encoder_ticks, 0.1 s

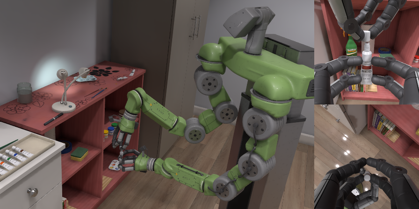R joints 21 -36 70 90 134 137 -156, 437 -308 696, 30 -2 -95, -7 -100 0, 0, tips 18 -6 146, 18 7 146, -18 13 147, -18 -12 147. L joints -65 -3 22 63 79 25 1, 422 -311 623, 72 -68 -11, -68 -73 0, 12, tips 18 14 130, 18 -14 130, -18 -16 130, -18 17 130. Torso joints 463. Camera 832 1010 1534, -36 -84 -41, -93 36 9
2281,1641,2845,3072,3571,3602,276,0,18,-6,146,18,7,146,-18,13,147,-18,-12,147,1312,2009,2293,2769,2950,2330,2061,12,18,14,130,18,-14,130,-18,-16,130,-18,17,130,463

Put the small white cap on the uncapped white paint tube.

2281,1639,2842,3075,3572,3600,278,0,18,-4,145,18,3,144,-18,7,145,-18,-6,145,1312,2009,2293,2769,2949,2331,2062,0,18,12,129,18,-8,128,-18,-8,126,-18,7,125,463
